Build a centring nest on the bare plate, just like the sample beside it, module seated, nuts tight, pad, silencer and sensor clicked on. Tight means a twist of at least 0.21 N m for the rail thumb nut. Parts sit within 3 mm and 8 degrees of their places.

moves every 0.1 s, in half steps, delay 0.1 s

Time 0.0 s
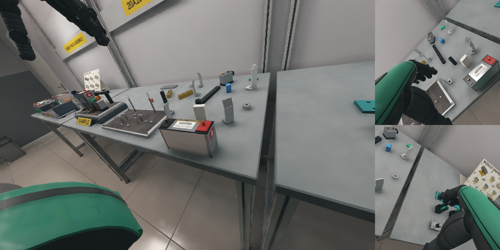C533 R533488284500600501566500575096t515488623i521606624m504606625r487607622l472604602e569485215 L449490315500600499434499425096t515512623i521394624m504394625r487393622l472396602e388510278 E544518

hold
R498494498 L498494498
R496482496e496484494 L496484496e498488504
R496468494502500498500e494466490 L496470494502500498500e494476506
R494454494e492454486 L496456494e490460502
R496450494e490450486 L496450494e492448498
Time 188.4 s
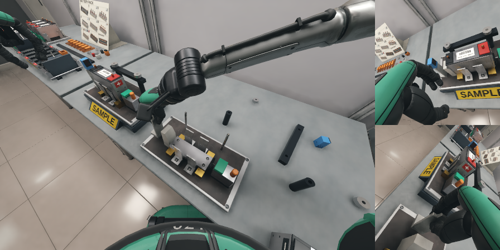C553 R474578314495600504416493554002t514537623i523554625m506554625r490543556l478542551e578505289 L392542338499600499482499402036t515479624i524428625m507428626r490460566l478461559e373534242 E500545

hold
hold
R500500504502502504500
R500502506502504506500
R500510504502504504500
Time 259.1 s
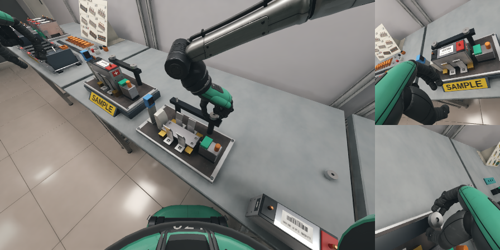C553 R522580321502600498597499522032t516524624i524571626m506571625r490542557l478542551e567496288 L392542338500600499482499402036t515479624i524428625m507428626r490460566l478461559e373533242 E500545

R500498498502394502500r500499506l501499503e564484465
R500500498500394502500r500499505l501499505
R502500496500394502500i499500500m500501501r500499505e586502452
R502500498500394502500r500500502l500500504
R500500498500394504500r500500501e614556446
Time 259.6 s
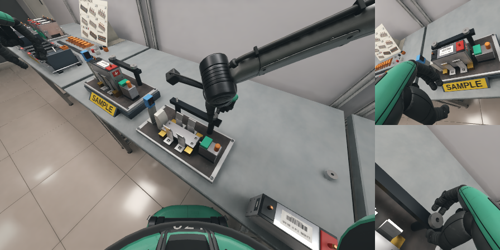C553 R522580321504600500533499594035t516522624i524572626m506572625r490540565l479539558e586493279 L392542338500600499482499402036t515479624i524428625m507428626r490460566l478461559e373533242 E500545

R500500498500396504500r500500501e614582446
R504500500502404504500
R504500500500414504500
R502500500500420504500
R500500502500426504500
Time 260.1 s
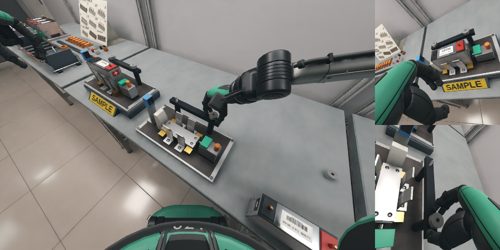C553 R522580320503600503451499587036t516522624i523573626m506572626r490540566l478539560e610507266 L392542338499600499482499402036t515479624i524428625m507428626r490460566l478461559e373533242 E500545

R500500504500430504500e518544497
R502500504500428502500e516568509
R504500502500422502500e507576520 Le500500498
R504500500500416502500
R502502500500406502500
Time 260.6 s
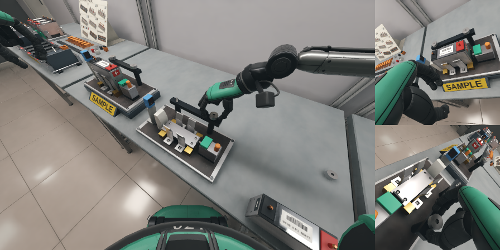C553 R522580320500600504406499534036t516522624i523573626m506572626r490540566l478539560e615521267 L392542338499600499482499402036t515479624i524428625m507428626r490460566l478461559e373533242 E500545

R500500502500398502500
R500500502498394500500
R500500500498392500500e431508571
R500500500500392500500
R500500502500394500500e419498562
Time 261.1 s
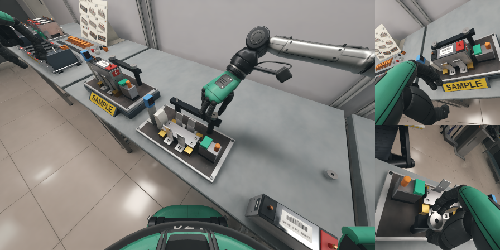C553 R523580320497600502416499446036t516522624i523573626m506572626r490540566l478539560e602527282 L392542338499600499482499402036t515479624i524428625m507428626r490460566l478461559e373533242 E500545

R500500502500394498500e415488556
R498498502502394498500
R498500500502392498500e424484536
R500500500500398498500e427456526
R500498500500434496500
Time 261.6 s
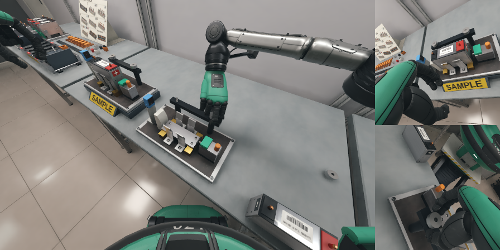C553 R522580320496600499499499400036t516522624i523573626m506572626r490540566l478539560e582525294 L392542338499600499482499402036t515479624i524428625m507428626r490460566l478461559e373533242 E500545

R502498500502474496500
hold
hold
hold
hold
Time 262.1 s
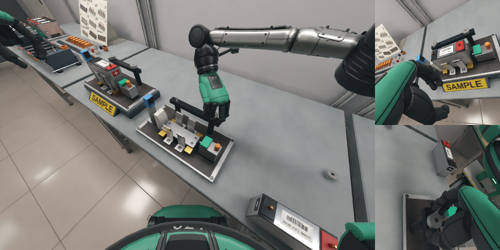C553 R522580320498600498539499408036t516522624i523573626m506572626r490540566l478539560e576521295 L392542338499600499482499402036t515479624i524428625m507428626r490460566l478461559e373533242 E500545

Rt499504501i500494500m500494500
hold
Rt500504500i500494500m500494500
Rt500503500i500498500m500498500
Rt501506499i500497499m500497499r500500499l501500499
Rt501512497i500494498m500495498r500500497l501500498
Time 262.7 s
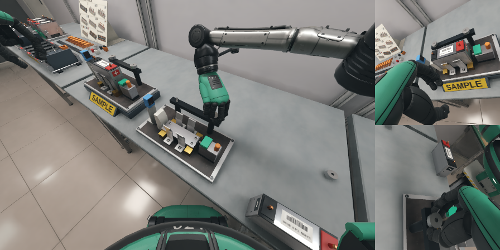C553 R522580320499600498539499408025t515526625i523566626m506566626r490540566l479539560e576521295 L392542338499600499482499402036t515479624i524428625m507428626r490460566l478461559e373533242 E500545

Rt501518495i499491498m500492497l501500497
Ri499491498r500500497
R500498500500520500500i499490497m500492497r500500497l501500497
R500498500500560500500r500500497e529500489
R502500498500590500500t502515496m500494498r500500497l500500498
R502500498500600500500t503513496i498493498m500495498r500500497l500500498e565500471
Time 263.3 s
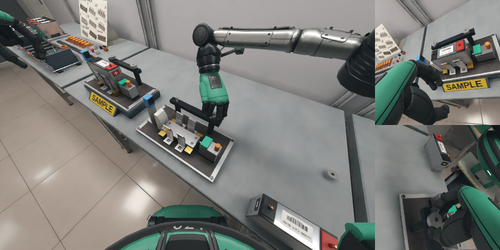C553 R522580320498600498519499402021t514529624i525565625m506564625r490540561l479539555e578521294 L392542338500600499482499402036t515479624i524428625m507428626r490460566l478461559e373533242 E500545

R502498498498602500500l500500498
R500498498498602502500r500501497l500501498e578500452
R500498496500602502500t504514496
R500498496500602500500t504516496i499492498l500501499e577494436
R500500496500602500500m500495498r500501499l500501499e569486433
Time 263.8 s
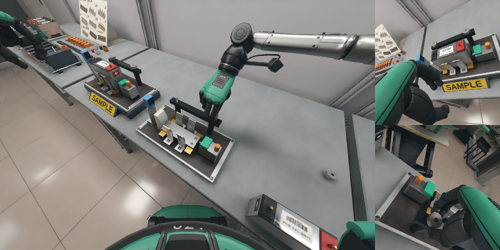C553 R522581320498600501432499427021t514528624i524565625m506563625r490541557l479540552e598521284 L392542338500600499482499402036t515479624i524428625m507428626r490460566l478461559e373533242 E500545

R500500496500602500500
R498498496500600500500t505516496r500501499l500501499
R498500494500592502500e531472446
R498500494500586502500
R498500494500578500500t505514496i498494498r499501500
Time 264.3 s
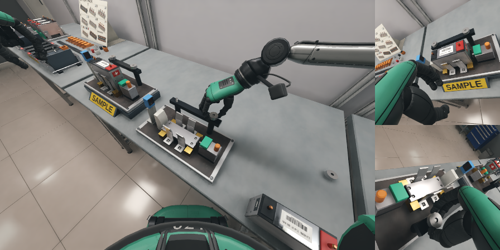C553 R523580321499600503401499511021t514528624i524564625m506563625r490542556l478542551e612516269 L392542338499600499482499402036t515479624i524428625m507428626r490460566l478461559e373533242 E500545

R496500494500570500500t506513497m500496499
R496500494498568498500e500486494
R498500494498572498500e502516506
R496500496500576498500t506514496i499493498m500495498e499530520
R496500496502582498500
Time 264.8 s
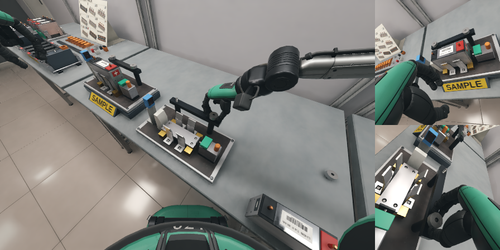C553 R523580321501600502431499572021t514528624i523565625m506564625r490543556l478542551e613511265 L392542338499600499482499402036t515479624i524428625m507428626r490460566l478461559e373533242 E500545

R496500496500592496500
R496500498500600496500t506515496i499491498m499494498
R496500498500602496500t505516496i499490498m499493498
R496500500500602496500t505517495e407476573
R494500500500602496500t505516495m500494498e399474565
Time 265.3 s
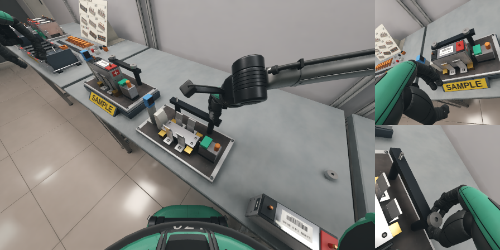C553 R522580321502600501510499599021t515529624i524566625m506564625r490543556l478542551e601509278 L392542338499600499482499402036t515479624i524428625m507428626r490460566l478461559e373533242 E500545

R496500500500602496500t505514496i498492498m500496499e403484555
R496500500500602496500t504512497i499493498e412488542
R496500502500602496500t504511497m501497499e413480530
R498500502500602496500t504510497i499493498e419468516
R498498502500602498500m500497499e426468508
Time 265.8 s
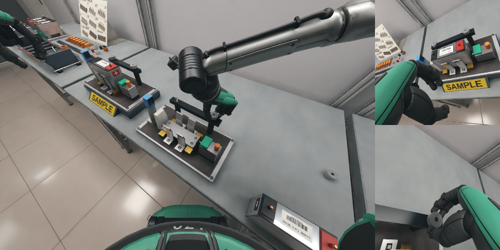C553 R522580320502600499587499549021t515529624i524566626m506564625r490543556l478542551e577504290 L392542338499600499482499402036t515479624i524428625m507428626r490460566l478461559e373533242 E500545

R498498502500604500500e442484507
R500498502500584500500t503513497i499492498m500496499e460490504
R500498502498542500500t503514496i499490497m500495498
R500498502500512500500t503515496
Rt504514496
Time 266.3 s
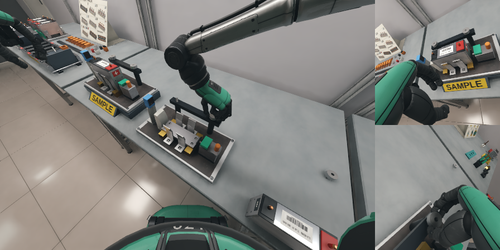C553 R522580320501600497597499476021t515529624i524566626m506564625r490543556l478542551e564499290 L392542338499600499482499402036t515479624i524428625m507428626r490460566l478461559e373533242 E500545

hold
Rt502508498i499495499m500497499
R500498502498496500500t500501500i500499500m500499500
R500498502498492500500t500499500i500501500m500501500
R500500502500490500500t500499500i500501500m500502500
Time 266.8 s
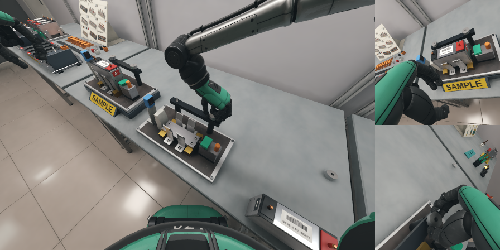C553 R522580321501600497597498476023t515528624i524566626m506564625r490543556l478542551e564500291 L392542338499600499482499402036t515479624i524428625m507428626r490460566l478461559e373533242 E500545

R500500500500486500500t500498500i500502500m500502500
R500500500500482500500t500497500i500502500m500503500
R500500500500462500500t500495500i500505500m500507500r500498502l500499501
R500500500502428500500m500507500r500499504l501498505e517476483
R500498498502402502500i499502500m500504500l500499504
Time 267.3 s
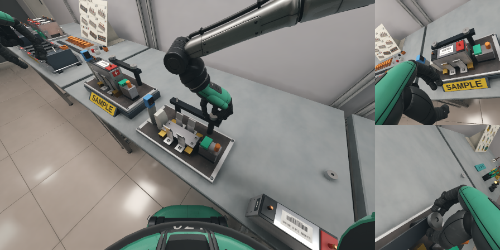C553 R522580321502600497600498502033t515523624i524571626m506571625r490541557l478541552e565499290 L392542338499600499482499402036t515479624i524428625m507428626r490460566l478461559e373533242 E500545

R500498496500394502500r500499506l501498504
R500498498500394500500m500499500l501498503e556478467
R500498500502394500500r500499505l501499503
R500500498500394502500r500500502e582496456
R500500498500394502500r500500502l500500501
